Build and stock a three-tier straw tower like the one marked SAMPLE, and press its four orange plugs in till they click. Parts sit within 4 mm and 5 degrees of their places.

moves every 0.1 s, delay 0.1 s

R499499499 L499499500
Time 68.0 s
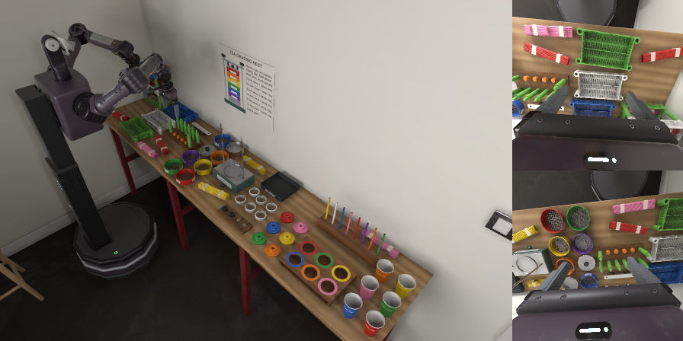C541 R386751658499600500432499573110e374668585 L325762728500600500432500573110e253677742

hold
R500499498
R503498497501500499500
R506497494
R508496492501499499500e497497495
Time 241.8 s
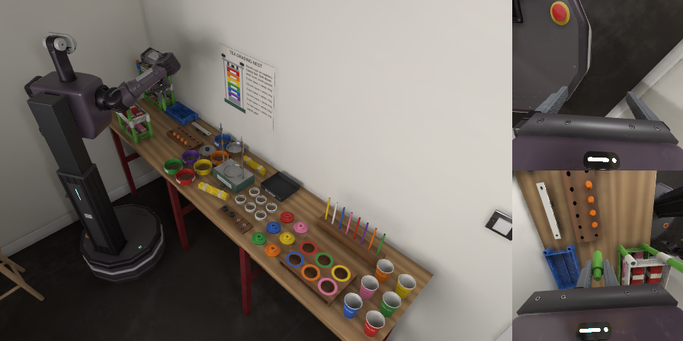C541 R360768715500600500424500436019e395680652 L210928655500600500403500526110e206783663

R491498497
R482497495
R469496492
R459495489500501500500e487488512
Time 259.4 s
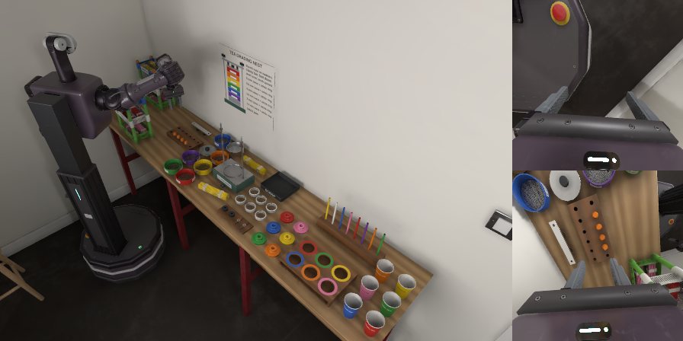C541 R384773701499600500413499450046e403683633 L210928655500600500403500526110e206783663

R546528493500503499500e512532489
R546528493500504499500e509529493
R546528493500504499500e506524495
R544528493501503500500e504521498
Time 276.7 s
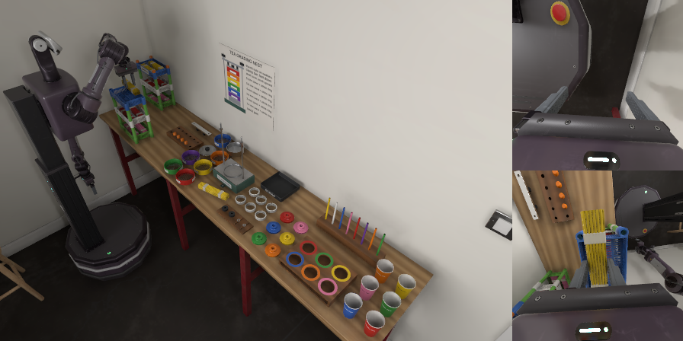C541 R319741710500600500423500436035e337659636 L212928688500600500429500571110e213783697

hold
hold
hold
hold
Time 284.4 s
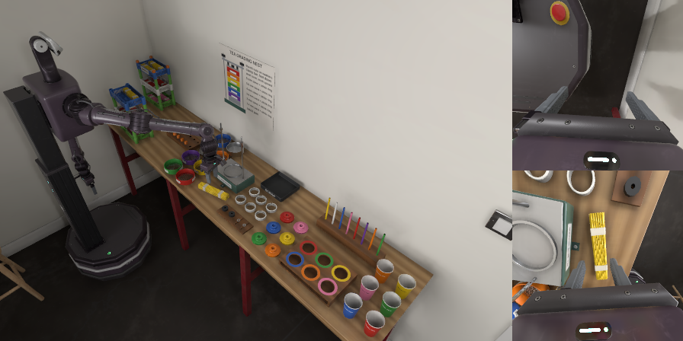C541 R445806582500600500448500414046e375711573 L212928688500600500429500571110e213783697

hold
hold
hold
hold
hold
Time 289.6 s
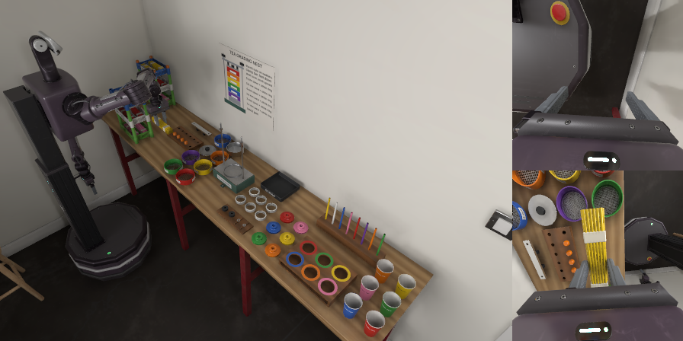C541 R366771663501600500424500435035e373685590 L212928688500600500429500571110e213783697

R460467520501504501500e484469521
R460466519501504500500e483472520
R461465517500504500500e479470519
R462465517500504501500e478473517
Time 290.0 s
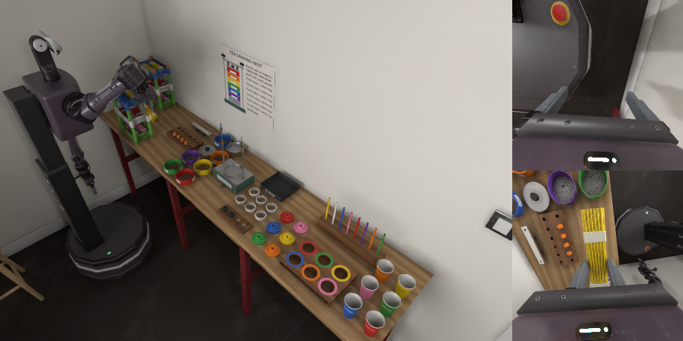C541 R349757671501600500420501440035e366671599 L212928688500600500429500571110e213783696

R464466516500503501500e480479516
R470471514500502500500e479480513
R477477511e481482510
R484484507500501501500e488489507
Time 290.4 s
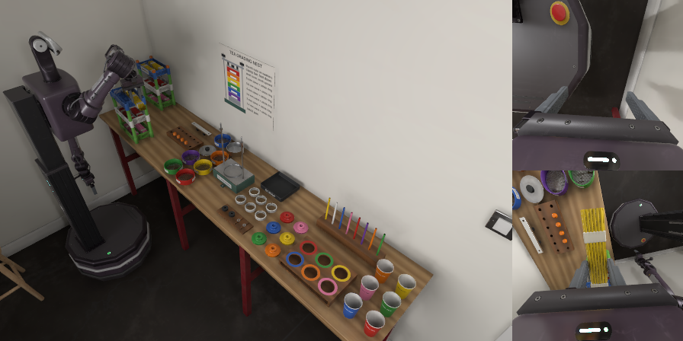C541 R334744678501600500418500443035e356660606 L212928688500600500429500571110e213783697

R491491504e494495505
R497496501
R499498500501500500500
hold
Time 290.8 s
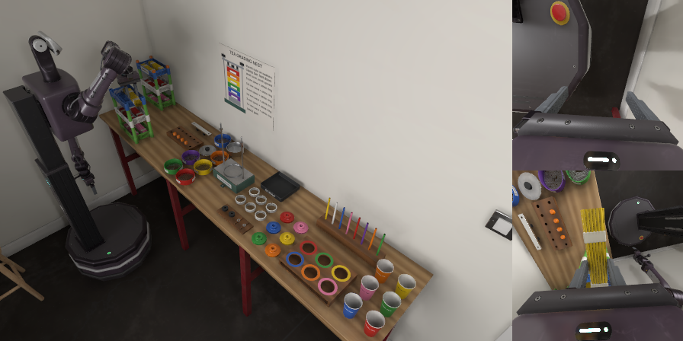C541 R331740680500600500417500444035e352657608 L212928688500600500429500571110e213783697

R500500498
B500501501
B503509506
B509522515
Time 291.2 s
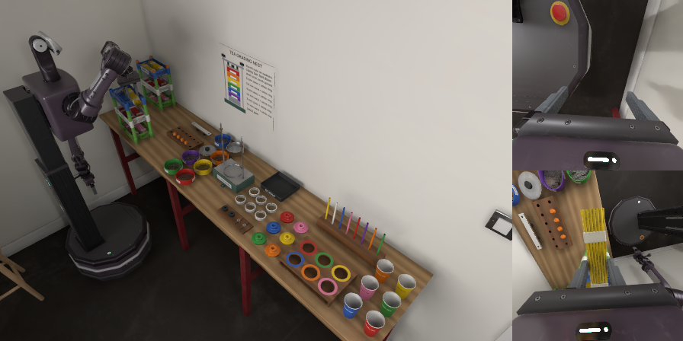C541 R331740680500600500417500444035e352657607 L212928688500600500429500571110e213783697

B514536524
B516544530
B515543529
B512534523
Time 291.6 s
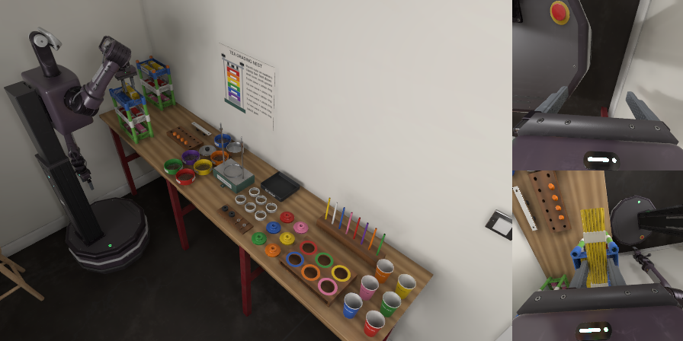C541 R319740702500600500422500438035e347657628 L200928701500600500424500565110e202783707

B507519513
hold
hold
hold
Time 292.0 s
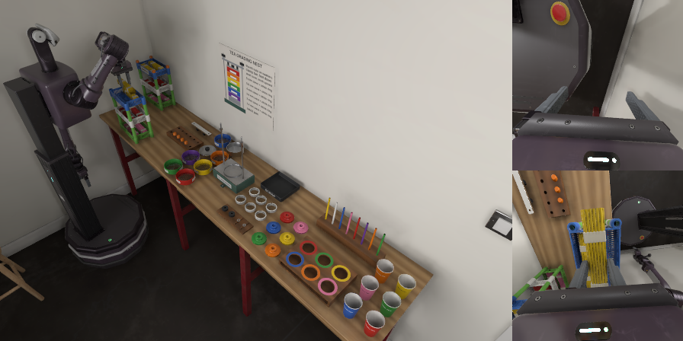C541 R313740711500600500424500435035e343657640 L194928706500600500422500563110e193783715

hold
hold
hold
hold
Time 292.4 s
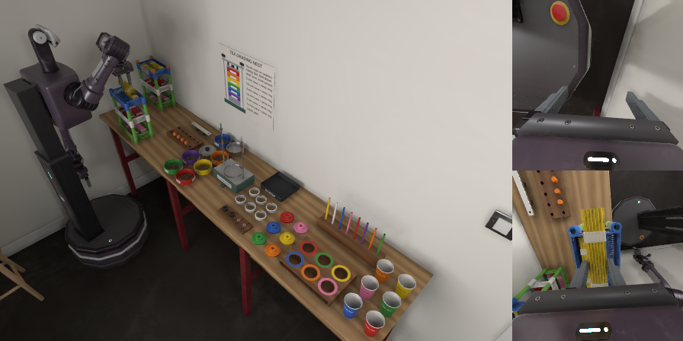C541 R313740711500600500424500435035e342657640 L194928705500600500422500563110e194783714

hold
hold
hold
hold
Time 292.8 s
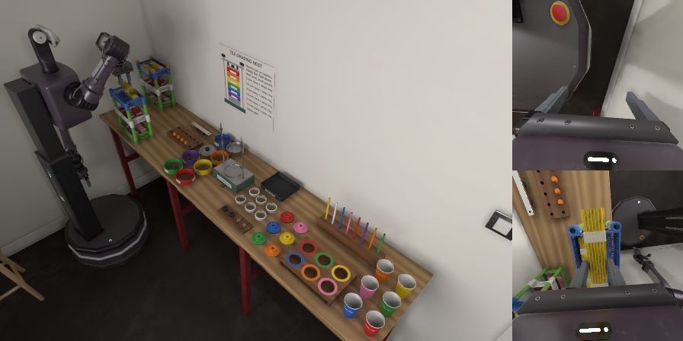C541 R313740710500600500424500435035e342657641 L194928705500600500422500563110e194783714

hold
hold
hold
hold
R492505502
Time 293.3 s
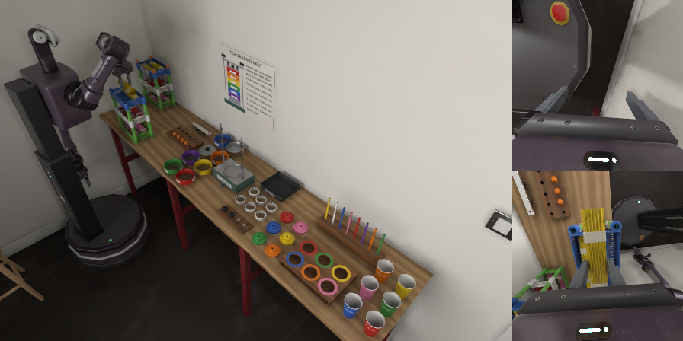C541 R313740710500600500424500435035e342657641 L194928705500600500422500563110e194783714

R484512507
R476519512
R472523514
R477523510
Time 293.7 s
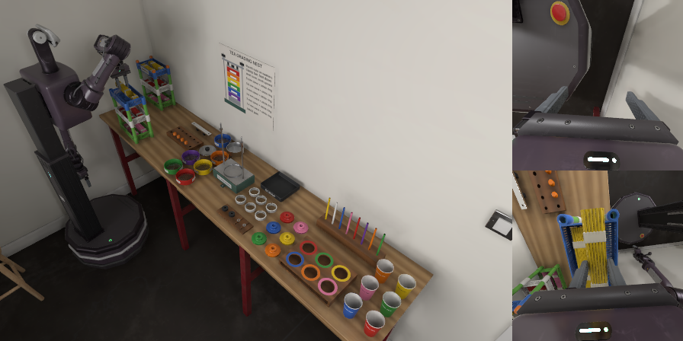C541 R305747714500600500424500435035e341658647 L194928705500600500422500563110e194783714

R486521505
R494523500e499508513
R498526497e501508511
R499521497
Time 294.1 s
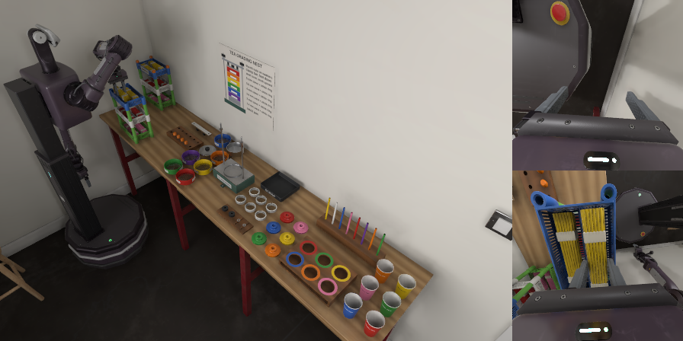C541 R300757717500600500424500435035e340662656 L194928705500600500422500563110e194783714

R499514497
R499506498
hold
hold
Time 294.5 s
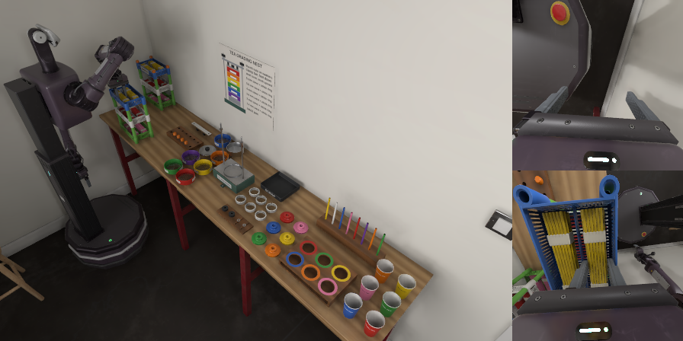C541 R299762716500600500424500435035e341664659 L194928705500600500422500563110e194783714

R500500498
R500500498500500500503
hold
hold
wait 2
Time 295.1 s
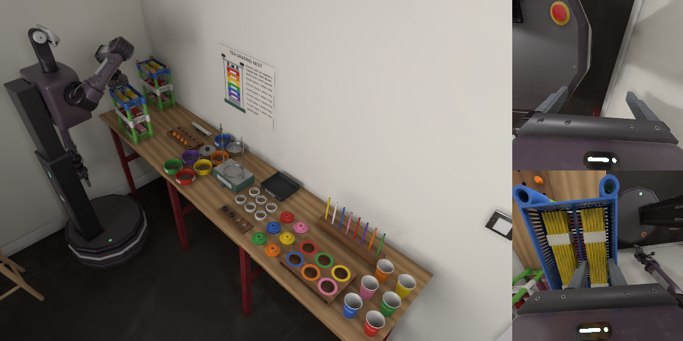C541 R299762716500600500424500435038e341665659 L194928705500600500422500563110e194783714

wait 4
R502500498
hold
R501500498
hold
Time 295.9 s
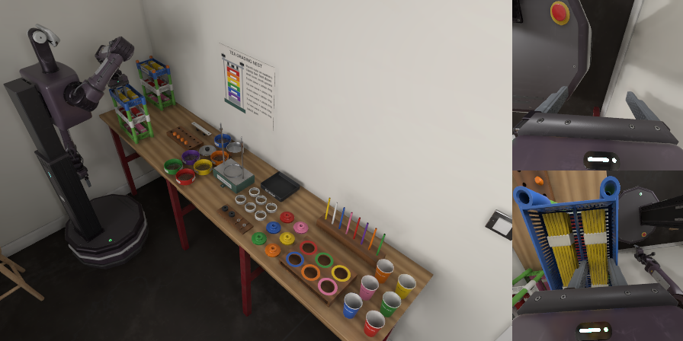C541 R300763716500600500424500435038e341665659 L194928705500600500422500563110e194783714

hold
R500492498
R500484498
R501482499
R504484498
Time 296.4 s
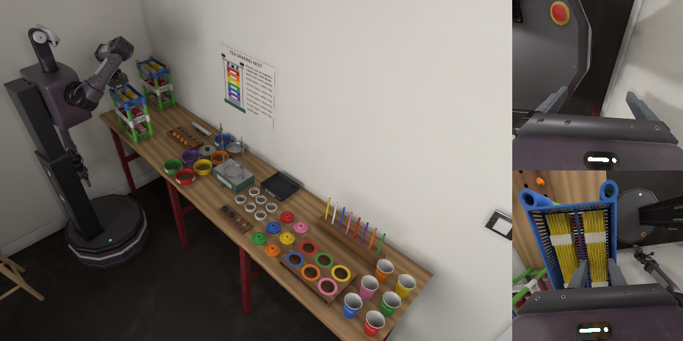C541 R300759716500600500424500435038e341663657 L194928705500600500422500563110e194783714

R515486496
R529488493500500500496
R542490491500499500500e510497475
R550492489e510498473
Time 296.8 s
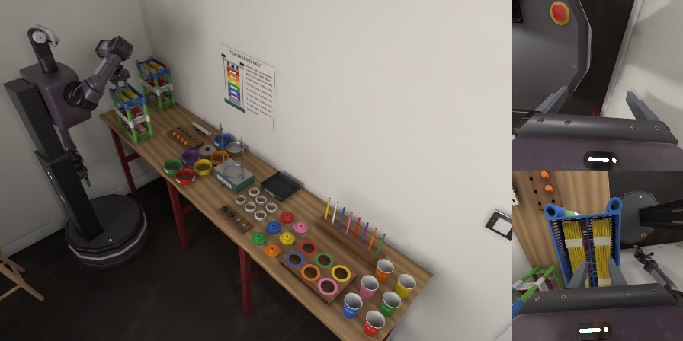C541 R306753715500600500424500435038e343662651 L194928705500600500422500563110e194783714

R552494489500499500500e510500475
R553498490500499499500
R552502490500499499500
R551506490500498499500
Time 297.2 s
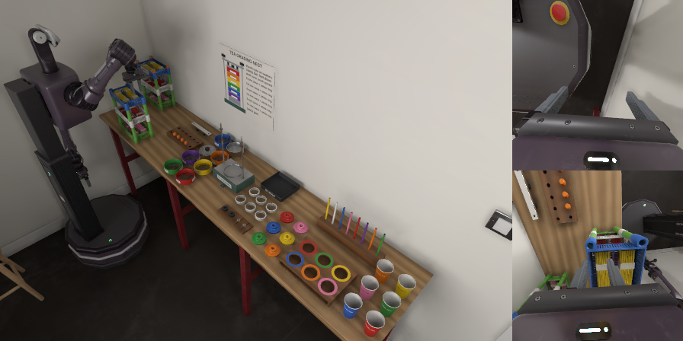C541 R329751711500600500425500434034e348662640 L194928706500600500422500563110e194783714

R551511490e508507490
R549517490500499500500e512513493
R546523491500499500500e517520496
R542530491e519526499
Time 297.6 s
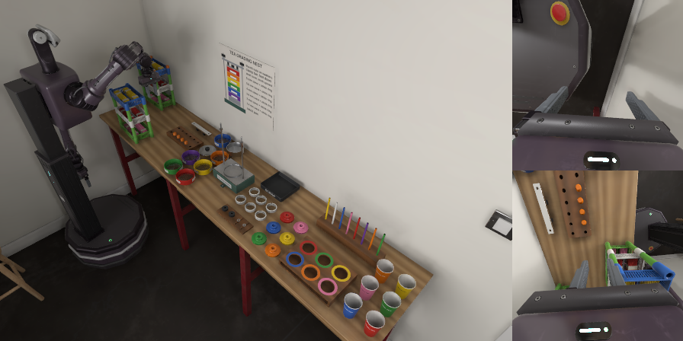C541 R351756708500600500427500432034e353666634 L194928705500600500422500563110e194783714

R535537493500499499500e519530501
R528543494e518534503
R519547496e517536504
R512550497e515537506
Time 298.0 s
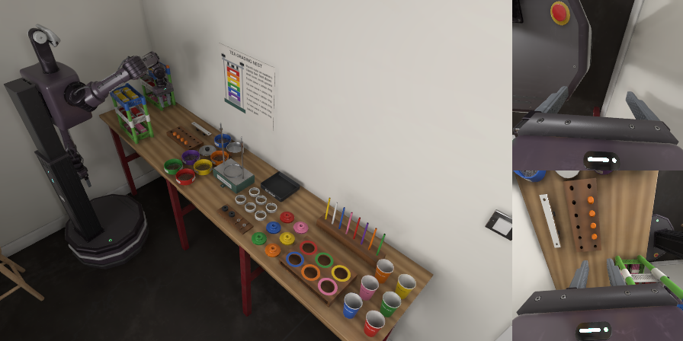C541 R368772705500600500427499431034e361679634 L194928705500600500422500563110e194783714

R506550498e512537507
R502548499e508533509
R500540500e506529506
R499531500e504524505
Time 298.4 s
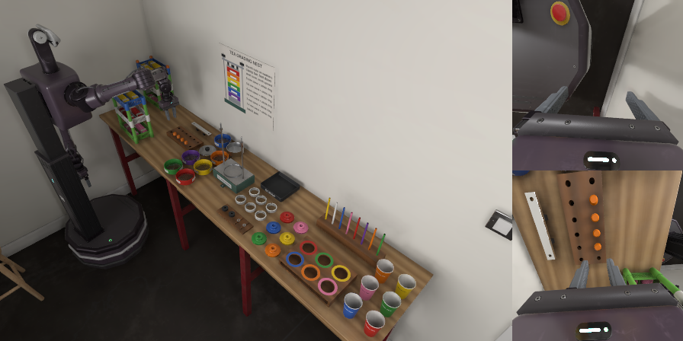C541 R372794704500600499427499431034e366694637 L194928705500600500422500563110e194783714

R499521499
R499512499
R498505499
hold
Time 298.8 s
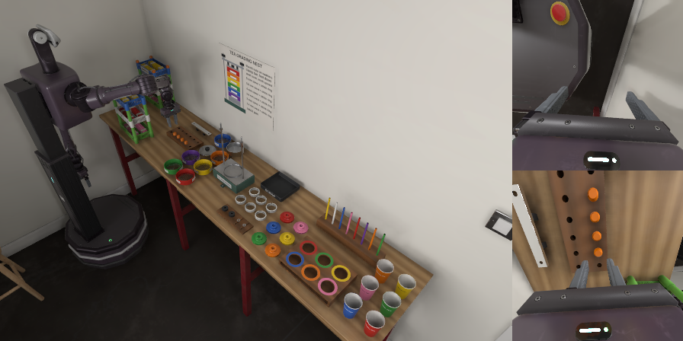C541 R372805704500600500427500431034e367701638 L194928705500600500422500563110e194783715

hold
R500499500
hold
R499501499
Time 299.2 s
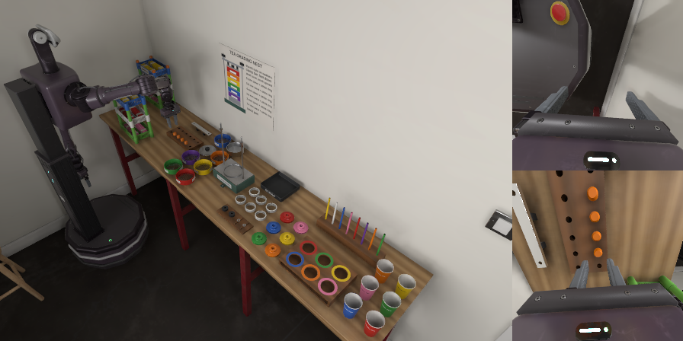C541 R372805705500600500427500431034e367701638 L194928705500600500422500563110e194783714

R499510499
R499520499
R499529499
R499532500
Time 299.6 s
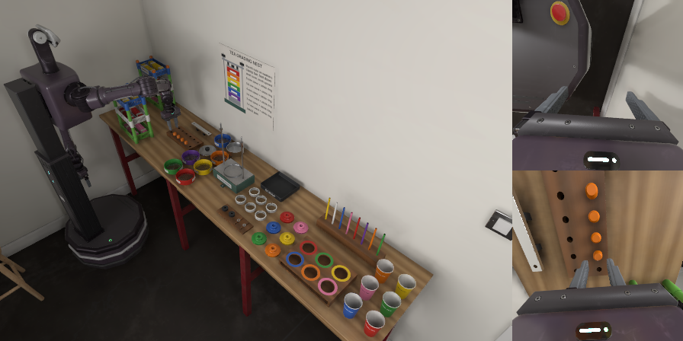C541 R371811705500600500427500431034e367704640 L194928705500600500422500563110e194783714

R499526499
R499515499
R499506499
hold
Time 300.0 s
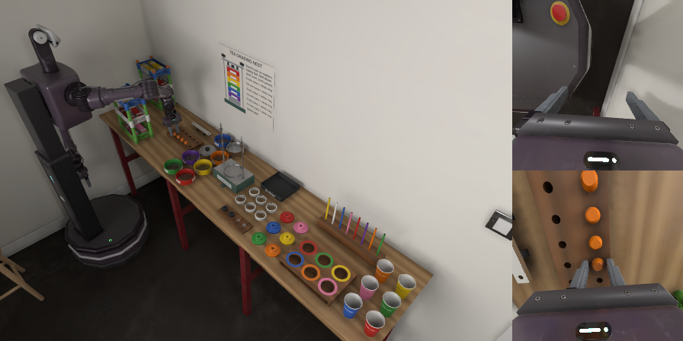C541 R371821704500600500427500431034e367710642 L194928705500600500422500563110e194783714

hold
R500499500500500500466
hold
hold
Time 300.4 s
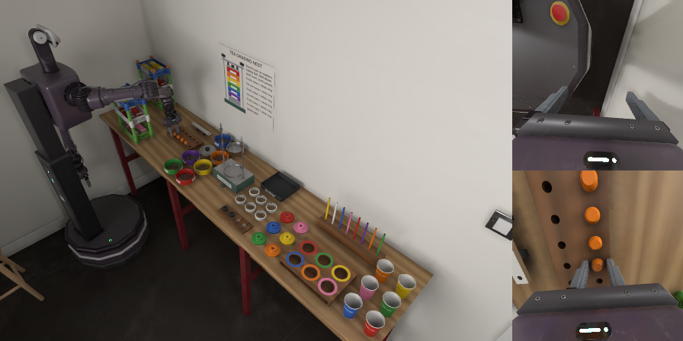C541 R371822704500600500427500431034e367710643 L194928705500600500422500563110e194783714

hold
hold
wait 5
R499498500
hold
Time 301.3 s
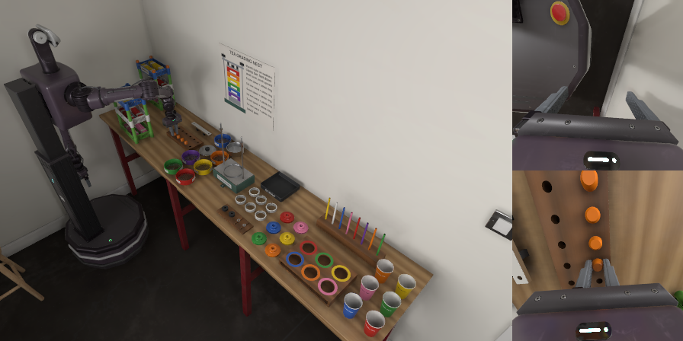C541 R371822704500600500427500431020e367710643 L194928705500600500422500563110e194783714

R498499500
hold
hold
R499490500
R499480500
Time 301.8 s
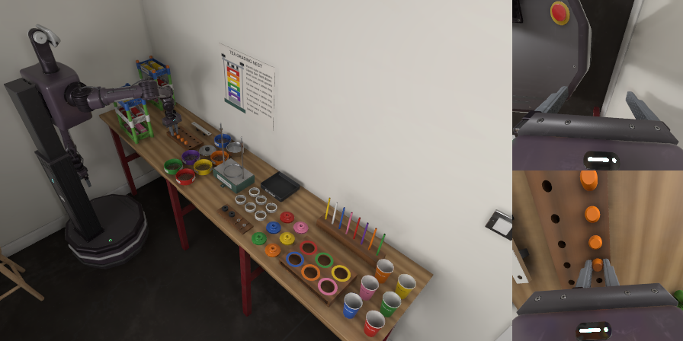C541 R371821705500600500427500431020e367710643 L194928705500600500422500563110e194783714

R499465499e500480494
R499454498
R500447499
R499445499
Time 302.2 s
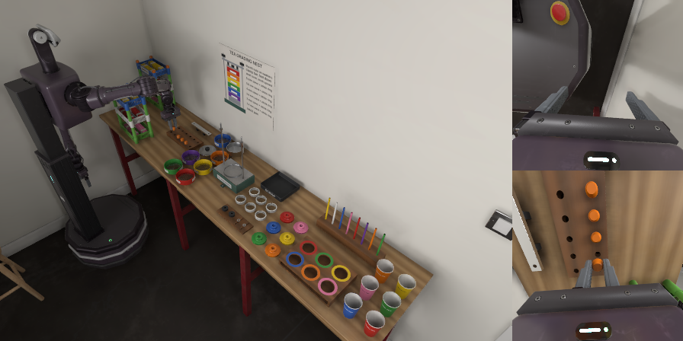C541 R371807705500600500427500431020e367702639 L194928705500600500422500563110e194783714

R498445500
R494445501e495476495
R488446503e491469500
R481449505e488466503
